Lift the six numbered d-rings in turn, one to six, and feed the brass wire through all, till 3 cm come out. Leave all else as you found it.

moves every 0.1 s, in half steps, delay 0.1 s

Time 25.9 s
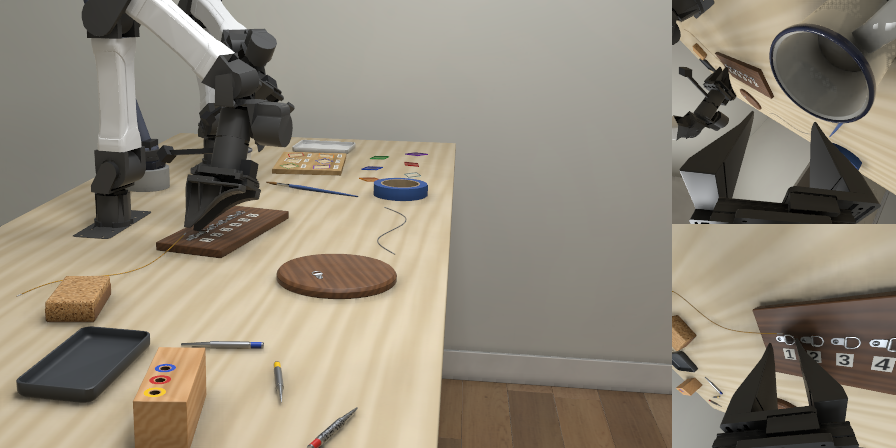C514 R437593615488590459534543584030 L451577725517561423560556557075

R470496469504494488500
R469506467502496488500
R472516473501498493500
R475522480502498495500
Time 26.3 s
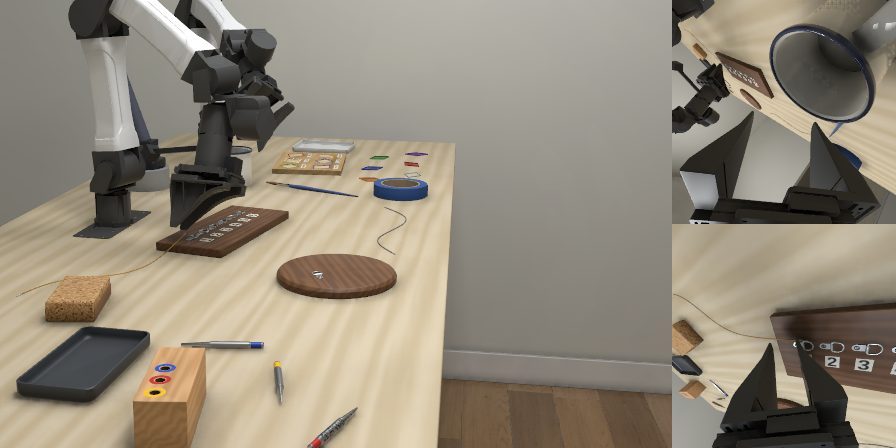C514 R432592610491591459536541584030 L451577725517561423560556557075

R481526490504498498500
R488526496505498502500
R494522500
hold
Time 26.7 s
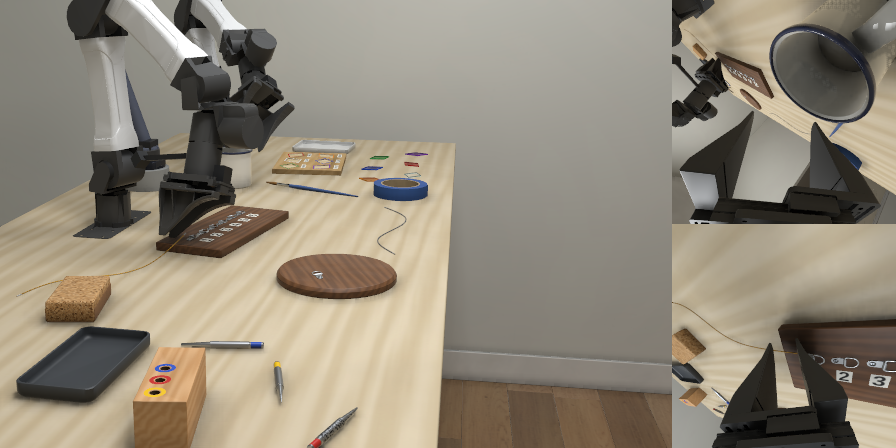C514 R428595608490591460536541584030 L451577725517561423560556557075

hold
hold
R511506495498496501500
R523496487491496499500
R524494479489498500500
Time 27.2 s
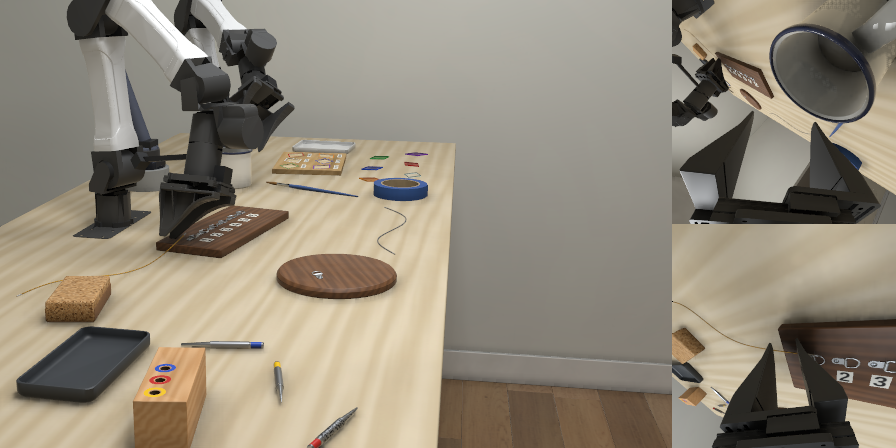C514 R428595608490591460535541584030 L451577725517561423560556557075

R521492472489502500500
R522492469490506497500
R525492472
R530494479
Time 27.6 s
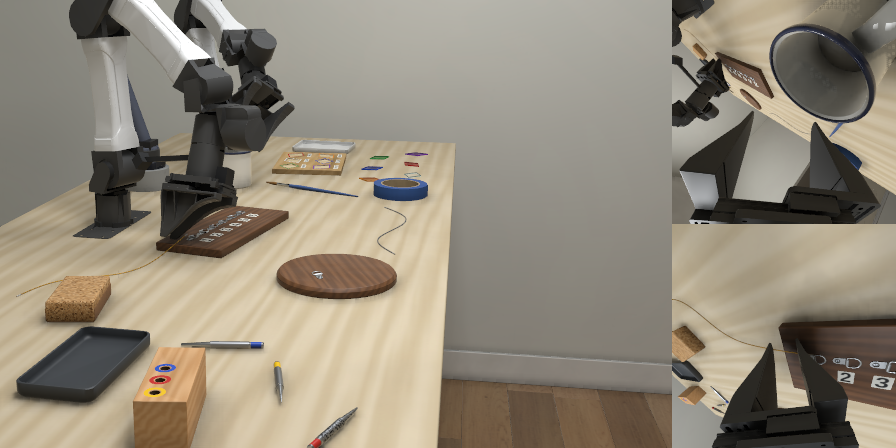C514 R429595607489590459534542584030 L451577725517561423560556557075

R533494485491502495500
R527496493496500495500
R523496497498500496500
hold
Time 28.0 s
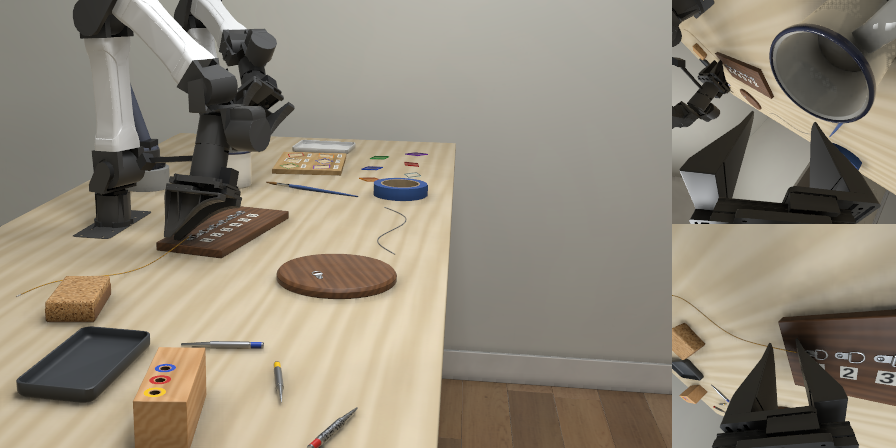C514 R431595607489590458535543583030 L451577725517561423560556557075

R518496497
R516498498
hold
R511498500501500497500
R492494507504500500500
R476488514508500503500
R475474512503506503500
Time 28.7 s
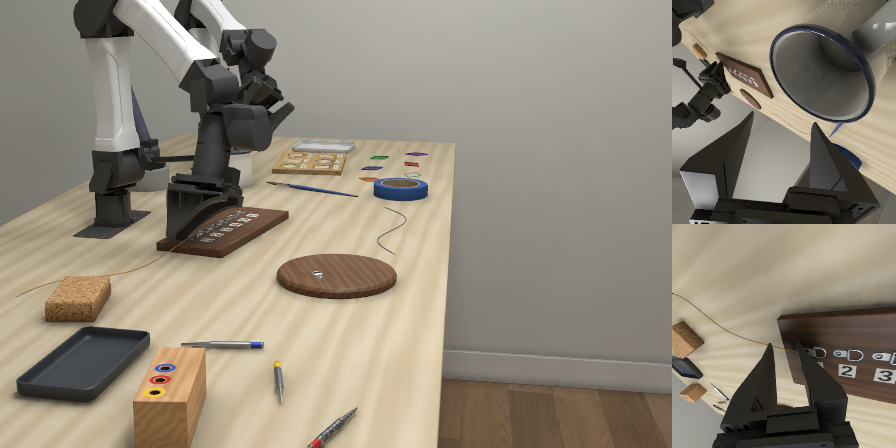C514 R432595607489590458535543584030 L451577725517561423560556557075

R486462512497510499500
R505464522495510498500
R529472529
R554482536492502497500
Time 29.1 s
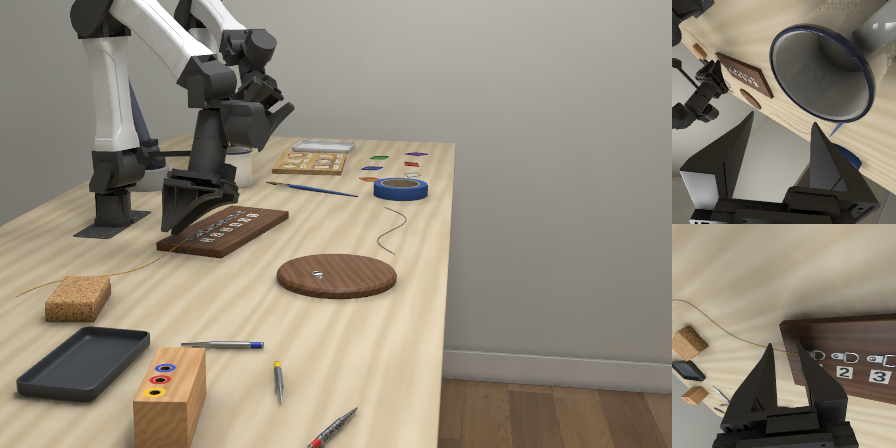C514 R429593609487591460536542583030 L451577725517561423560556557075

R563492539492496497500
R546512533496496502500
R522526521
R506522509
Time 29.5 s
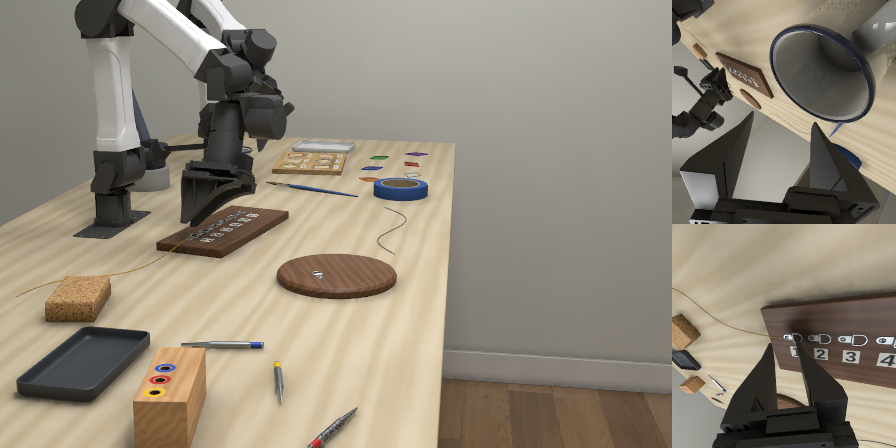C514 R437592615491590458534543584030 L451577725517561423560556557075

R503516501
hold
hold
R505520502501500497500
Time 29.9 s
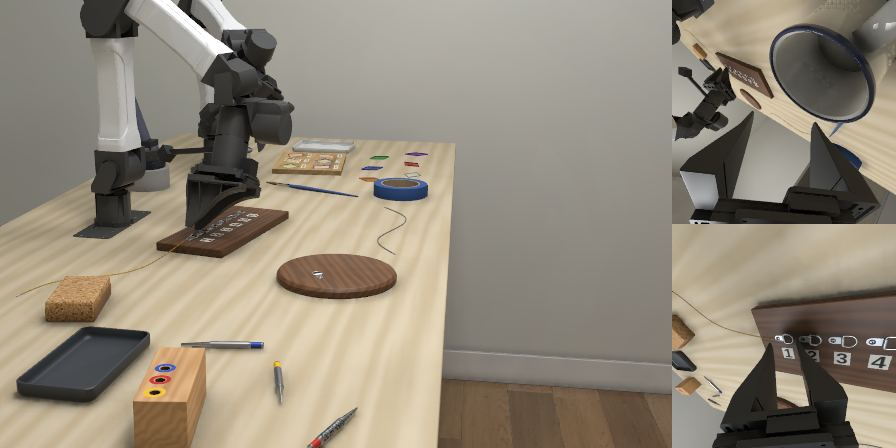C514 R438593616490590458534542584030 L451577725517561423560556557075

R509530505507500495500
R503536503507500497500
R496540502509498501500
R491536499
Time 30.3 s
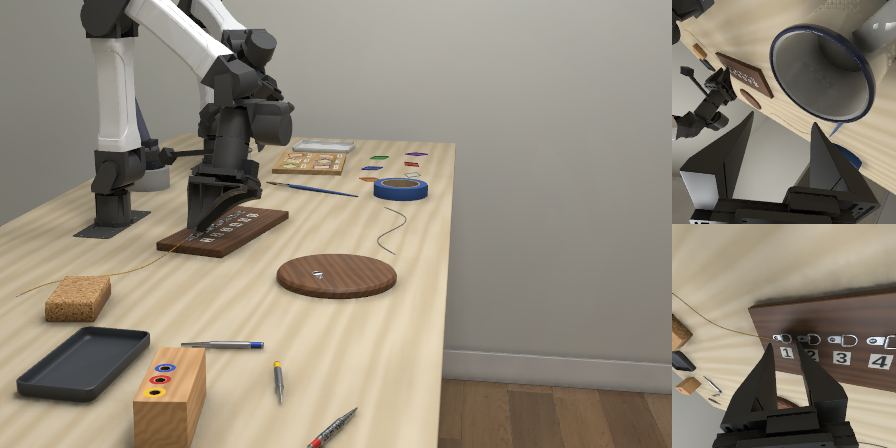C514 R439594616491590458535542584030 L451577725517561423560556557075

R490530497
R493524492506498500500
R492518490505500496500
R477514492505502502500
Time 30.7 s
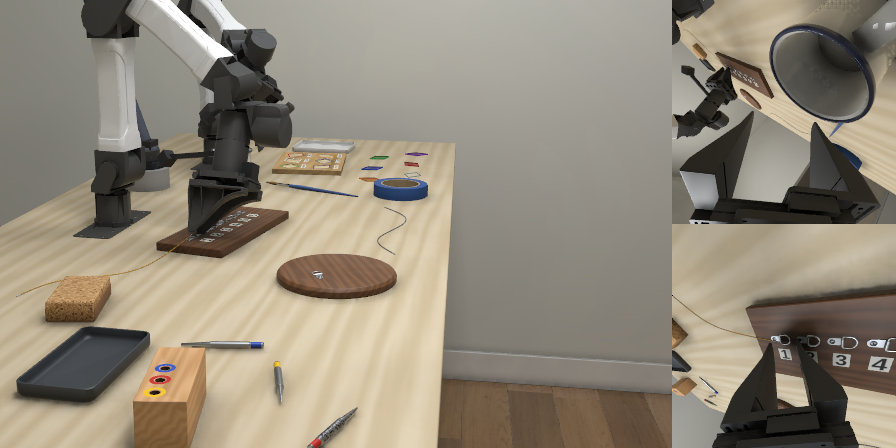C514 R439595615492591459534541585030 L451577725517561423560556557075

R465510493506502509500
R472498490503502507500
R485484484501500502500
R497474482497498499500
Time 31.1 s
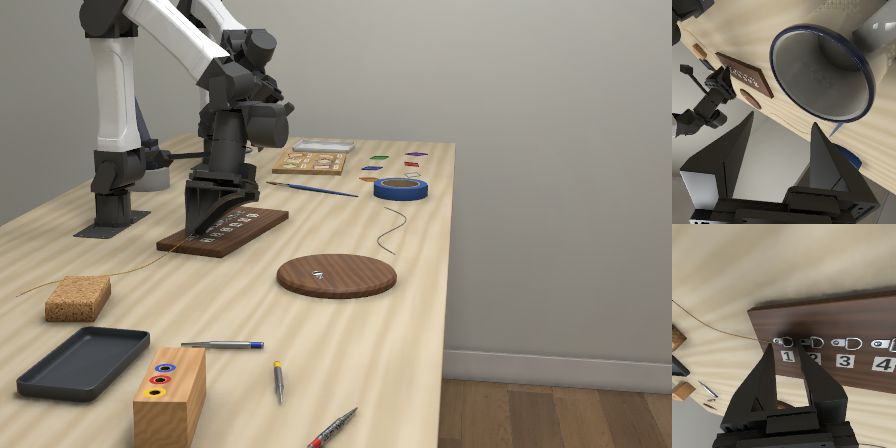C514 R438596614492592462535539585030 L451577725517561423560556557075

R504470477495498498500
R515470474493496492500
R524474473493496488500
R505480485498506490500
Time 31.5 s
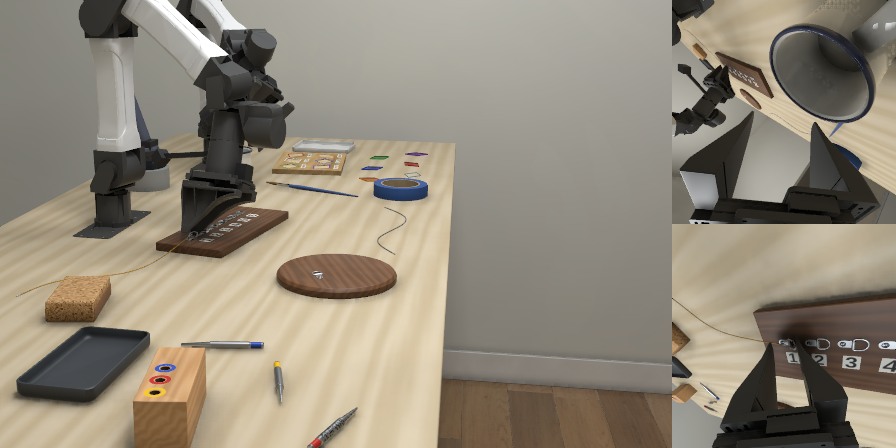C514 R437595613491592462535539585030 L451577725517561423560556557075

R485482495504520494500
R485472491507540486500
R490462485508560477497
R498462475509580470500
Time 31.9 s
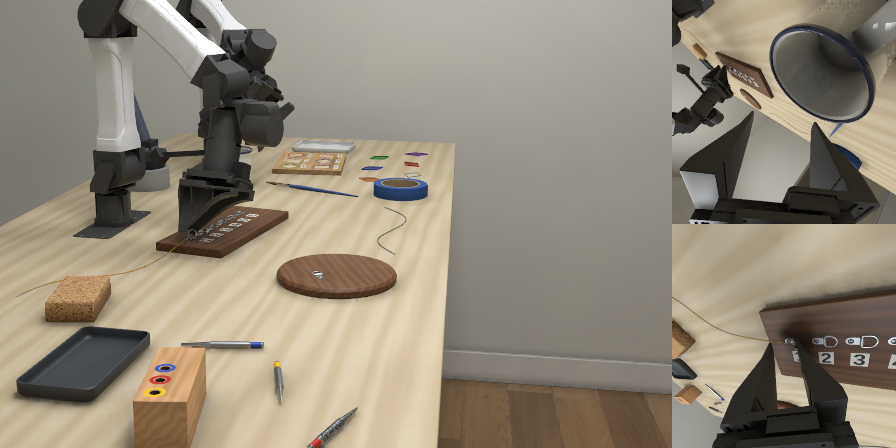C514 R435594611489592463539538584030 L451577725517561423560556557075

R502472469510594466500
R499482466512602465500
R494494468514608464500
R493500466516610465500
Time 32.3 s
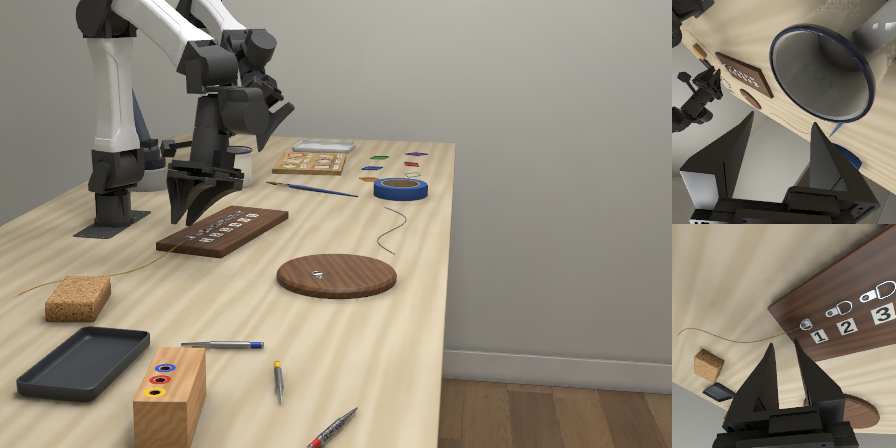C514 R434589604489594468573529562027 L451577725517561423560556557075

R496504463515610462500
R504504451511610457497
R508506441506610452500
R502518445506608457500
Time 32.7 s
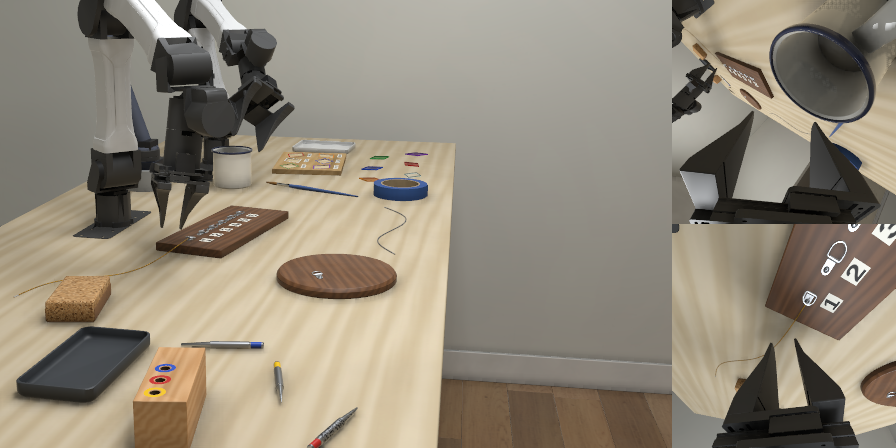C514 R430589599490597476596516525027 L451577725517561423560556557075

R495528450508604460500
R491532456508590467500
R486536467508574473500
R489540483510554481500
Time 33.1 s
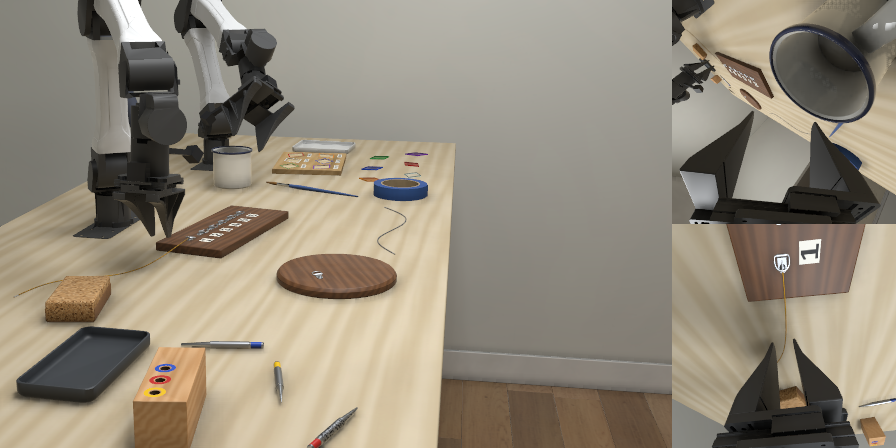C514 R426591590497598482596498471024 L451577725517561423560556557075

R493540499510536487500
R502532504509522490500
hold
R505518502
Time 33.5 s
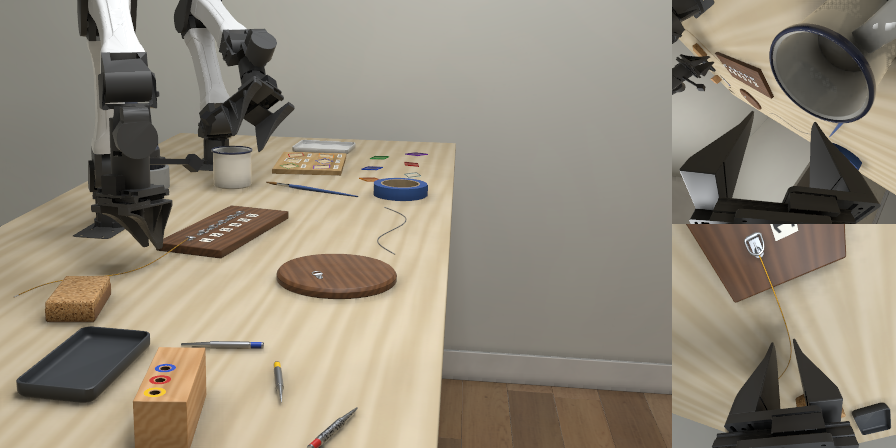C514 R423595588499599486587494451024 L451577725517561423560556557075

R505516502
R504518500503506497500
R505524491496504502500
R508530482490502506500
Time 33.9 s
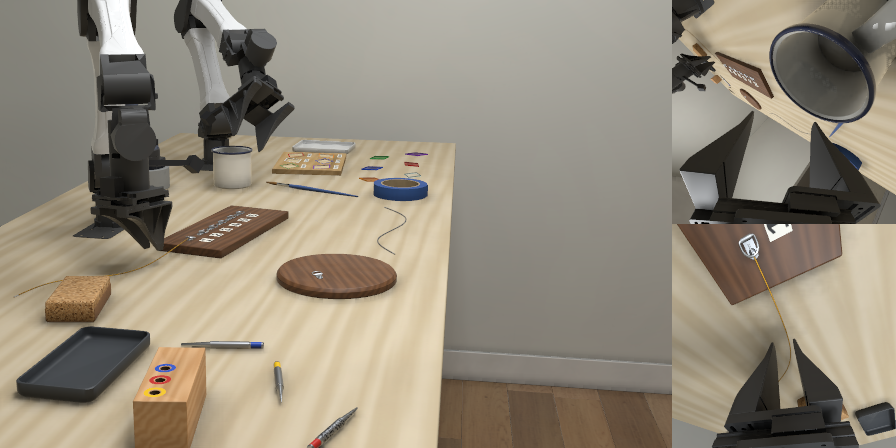C514 R424595588500599486586493449024 L451577725517561423560556557075

R508538482489500509500
R504542488
R501544493495502509500
R497542497
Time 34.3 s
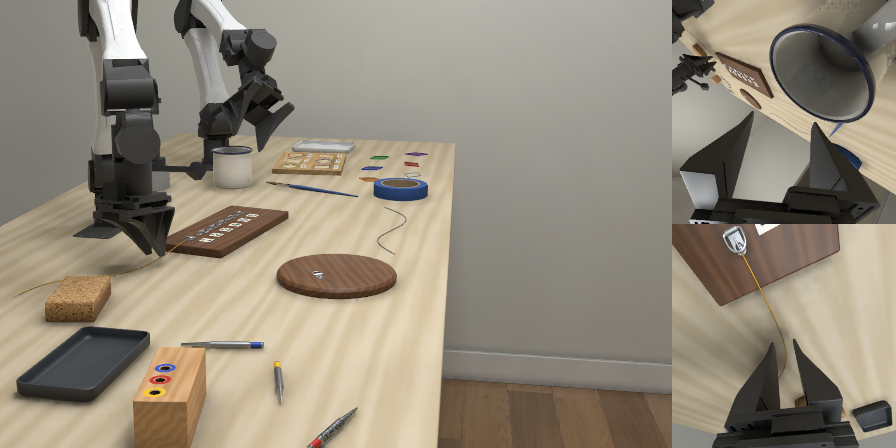C514 R425597586499598481586491450024 L451577725517561423560556557075

R494538500500504506500
R494532502500502506500
R495528504502502506500
R495528504502502506476
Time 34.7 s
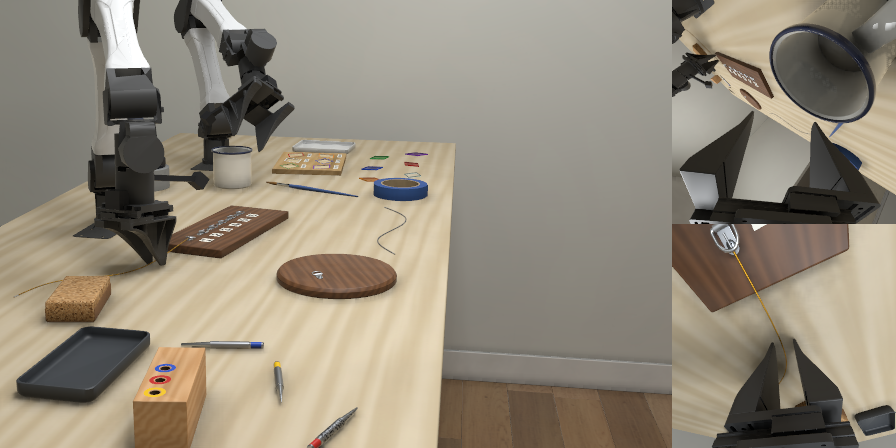C514 R425600586498598481586492450024 L451577725517561423560556557075

hold
R502526499
hold
hold
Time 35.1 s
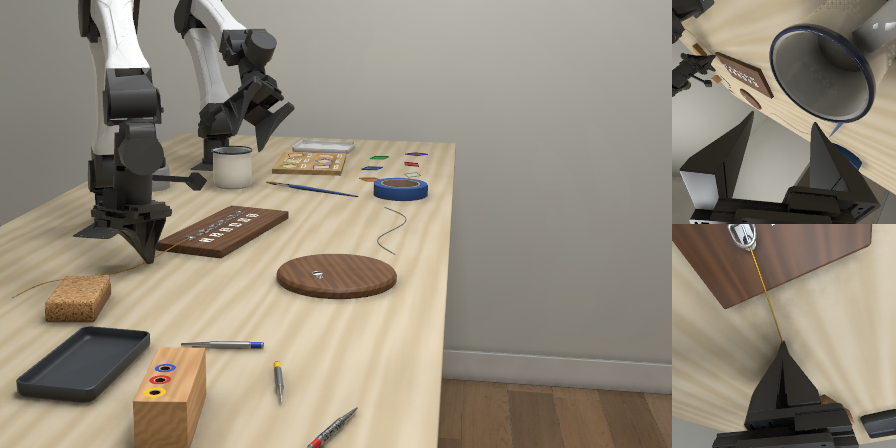C514 R423601588493598483586497449000 L451577725517561423560556557075

hold
R522508502495494489500
R529494512496488484500
R532490526498490486500
R533490538505494485500
R534490547
R523490547505500491500
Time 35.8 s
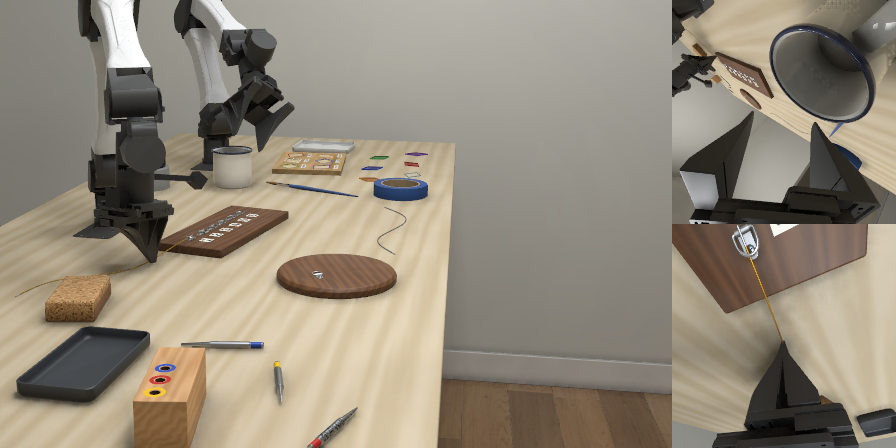C514 R425600589496598482587495452000 L451577725517561423560556557075

R510492546504502498500
R502494542502504504500
R499494539500504506500
R498494538
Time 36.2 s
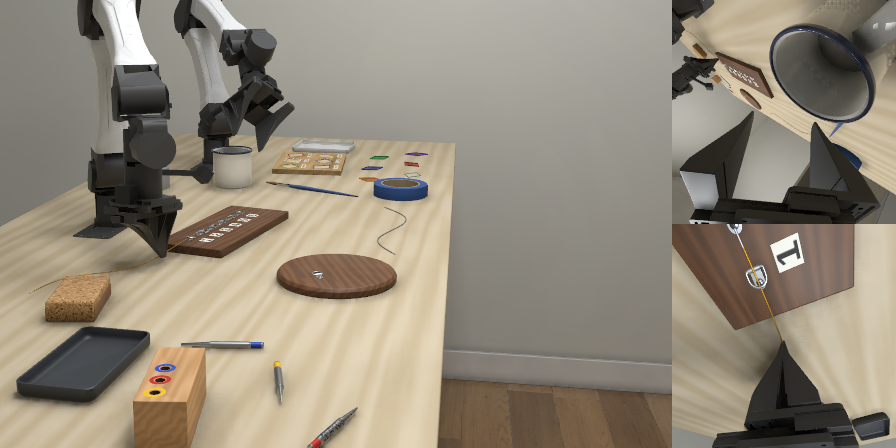C514 R427599593499599483588493453000 L451577725517561423560556557075

R496496534500502506500
R495496530
R494498522500502504500
R492498518
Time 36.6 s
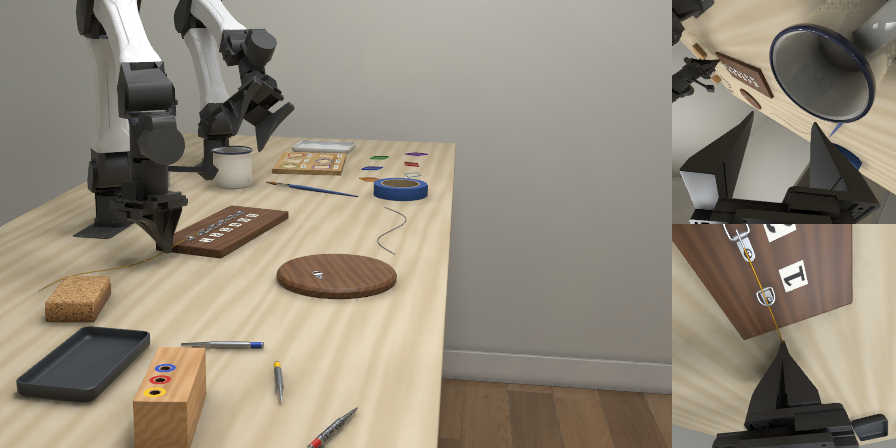C514 R429599597498598483588494453000 L451577725517561423560556557075

hold
hold
R489498511500502504514
hold
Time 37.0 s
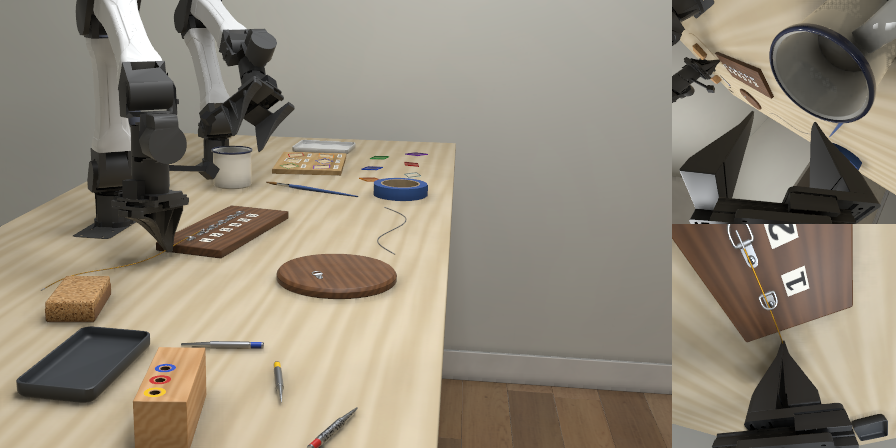C514 R429599598498598483588493453000 L451577725517561423560556557075

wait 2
R490496513
R490488513502500504500
R488476513503498503500
R479462506501492508500
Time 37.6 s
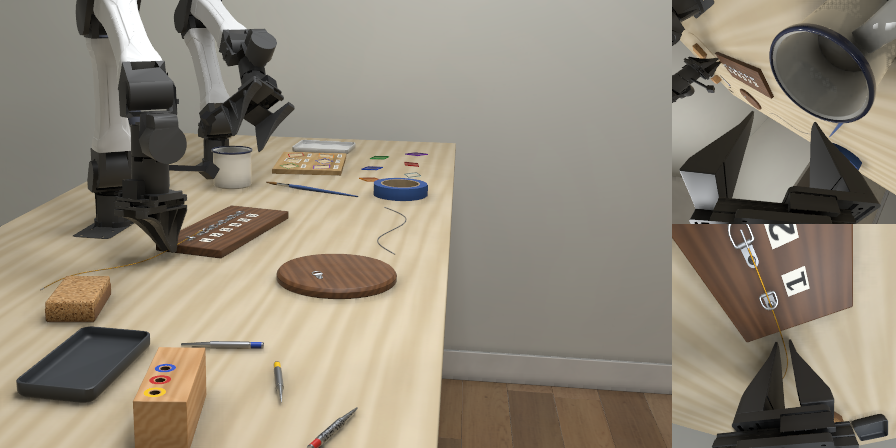C514 R429599598498598483588494453014 L451577725517561423560556557075

R474450500495480515504
R482442499491458521500
R494442502487436527504
R506450515488416533500
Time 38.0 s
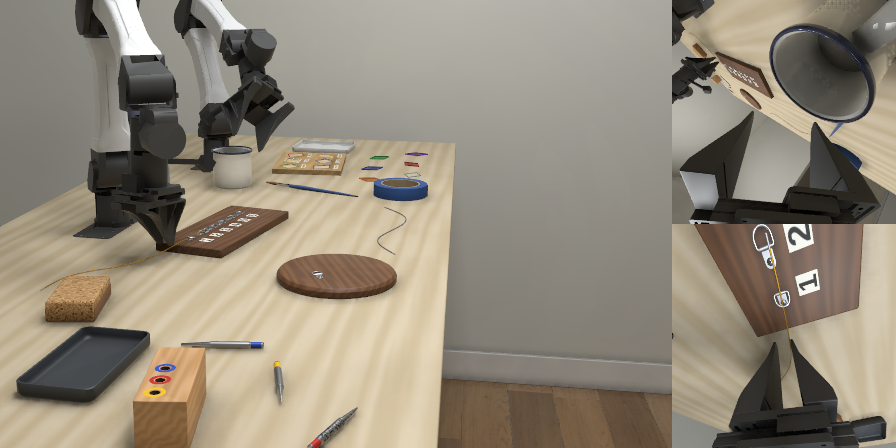C514 R427595599495599484590498457018 L451577725517561423560556557075

R514456529491404536503
R515460533490400539500
R512462536490400539500
R508470540491398541500
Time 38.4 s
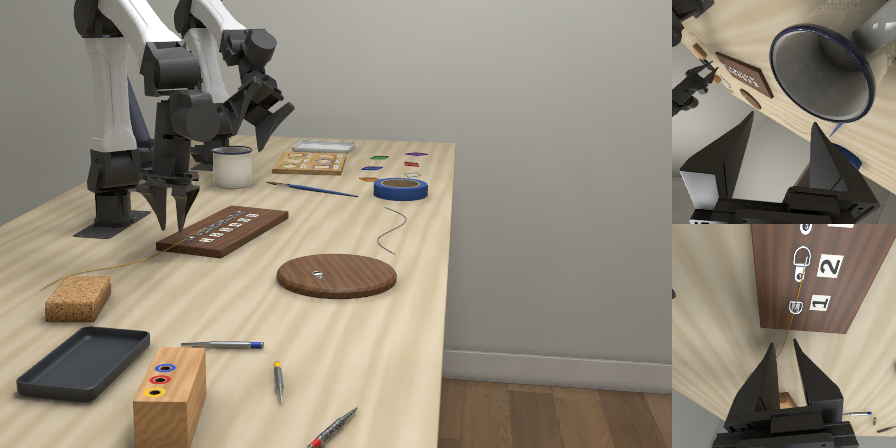C514 R430591602491597479599507490025 L451577725517561423560556557075

R504480546493398542504
R504490546494398543500
R508498546495398545500
R519508546493398542500
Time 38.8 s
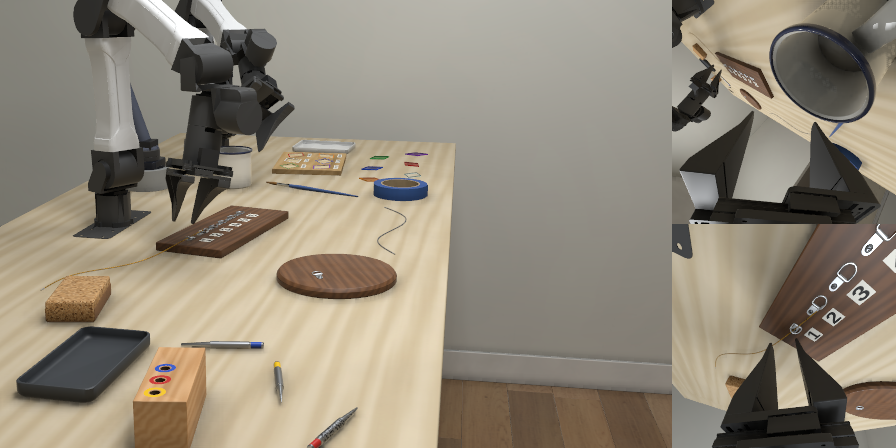C514 R434590610487595471590523536029 L451577725517561423560556557075

R528518549491404536500
R523528547491414532500
R519534542492428527500
R509532527494448522500
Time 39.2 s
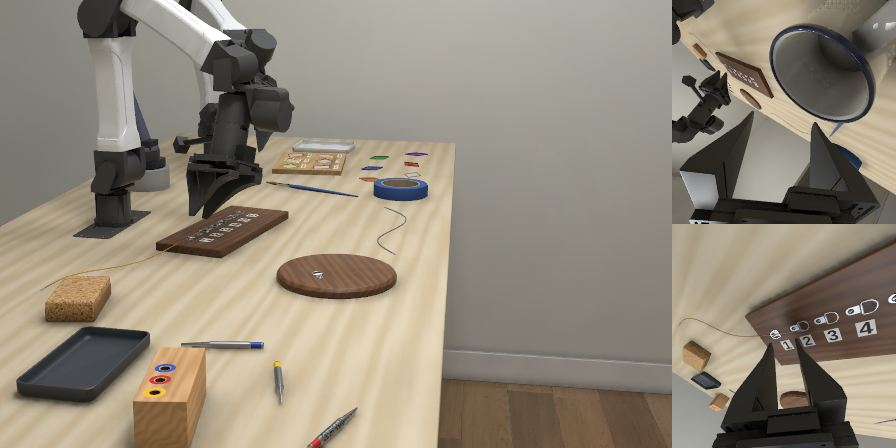C514 R441590620491592462555537575029 L451577725517561423560556557075

R502528514494466517500
R497522503495480513500
hold
hold
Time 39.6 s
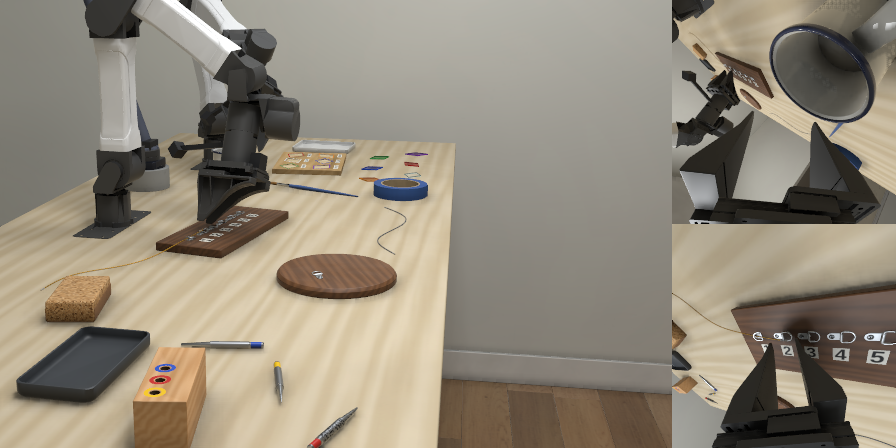C514 R442594625492591460535541585029 L451577725517561423560556557075

R495510493
R496512495
R499522503501498502500
R501530508506502498500
R496536506509502501500
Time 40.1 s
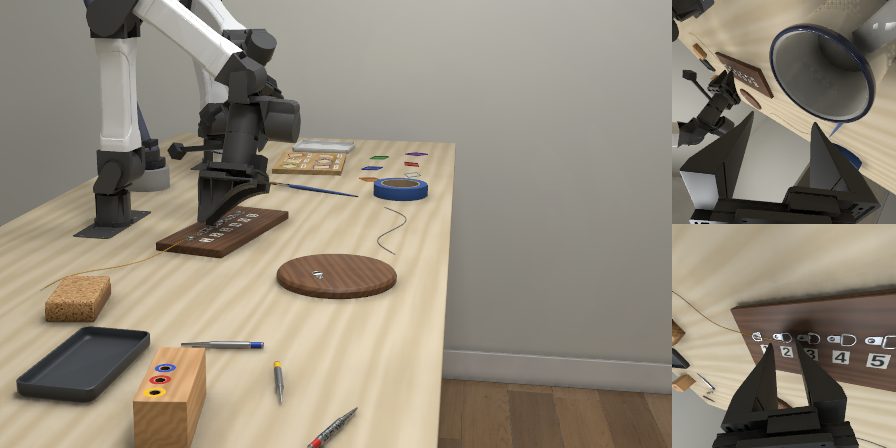C514 R442594625492591459533541585029 L451577725517561423560556557075

R491538504
R493528499507500501500
R494522496506500498500
R494516490503500497500
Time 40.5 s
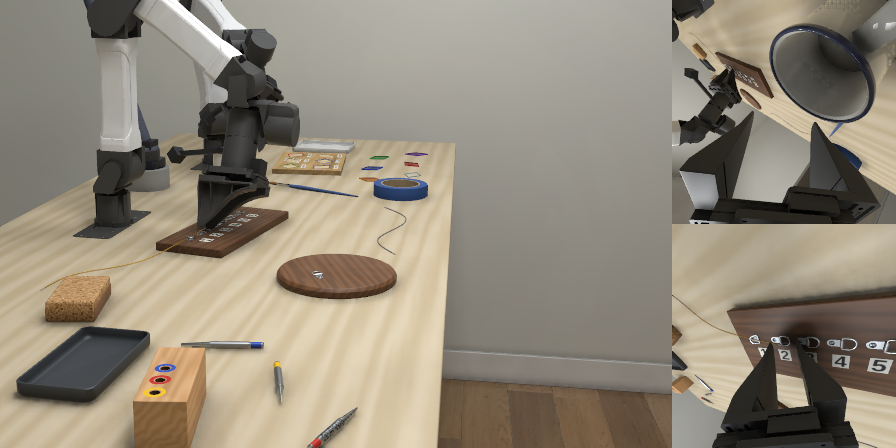C514 R442596625492591460534540585029 L451577725517561423560556557075

R491514482499500498500
R475510482500502504500
R465506482500502511500
R472494479499502509500
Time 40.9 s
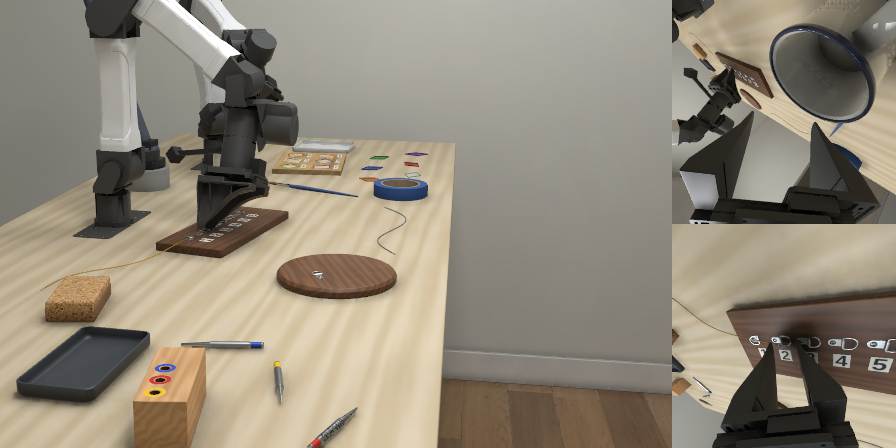C514 R442596624493592461534539586029 L451577725517561423560556557075

R487480479497500503500
R496474480496498500500
R503470481495496498500
R515472479494496491500
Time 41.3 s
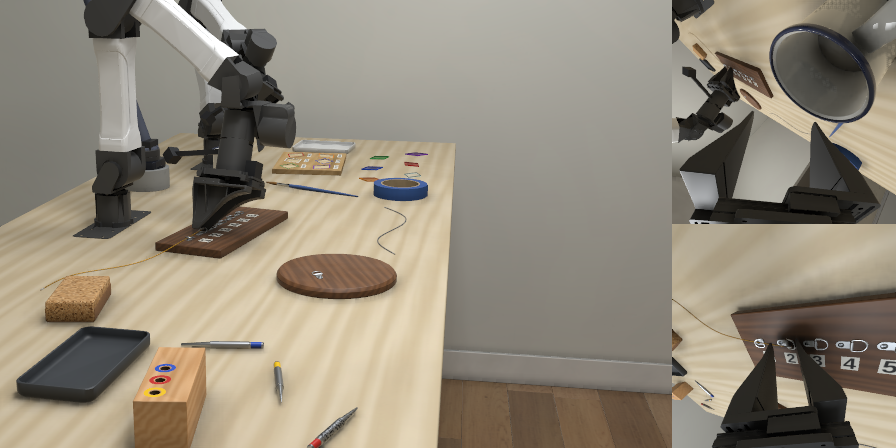C514 R440596622491592462535539585029 L451577725517561423560556557075

R521476476495496489500
R497484486500506494500
R470490495504518500500
R477476490505536491500
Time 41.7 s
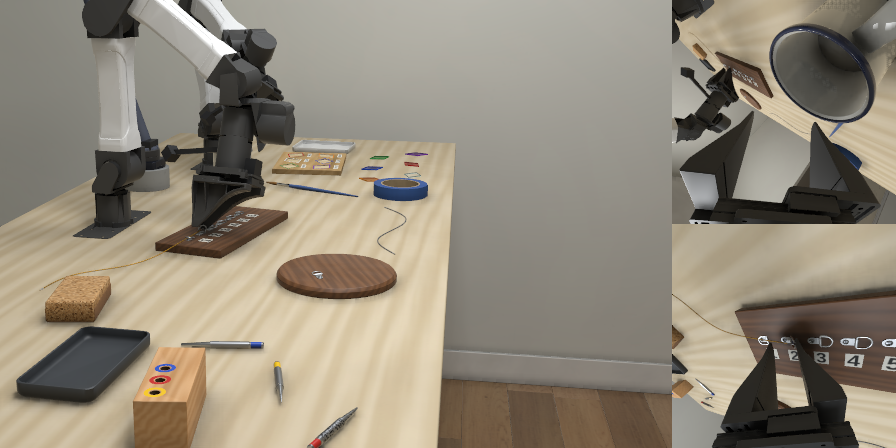C514 R440594621492592462535539585029 L451577725517561423560556557075

R490462480504554479500
R499458470504572468500
R508456460503586460497
R506464457502594456500
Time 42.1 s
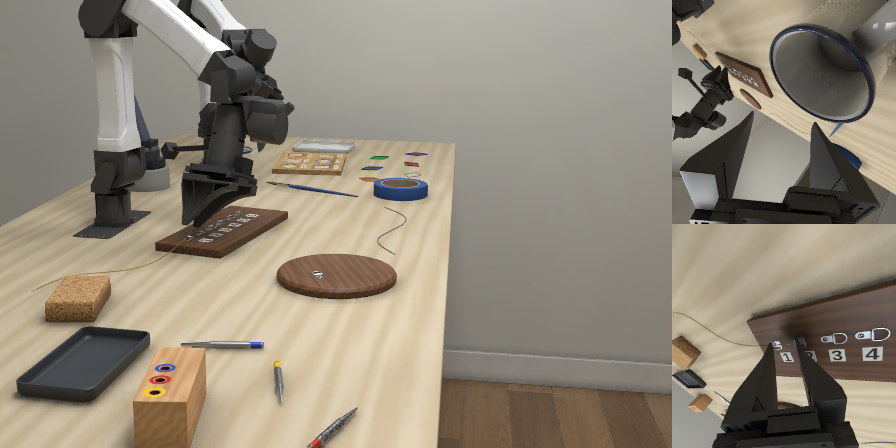C514 R437592617488593464552537577029 L451577725517561423560556557075

R499476455504600457500
R499488451505600459500
R503498445505602459500
R504500440502602458500
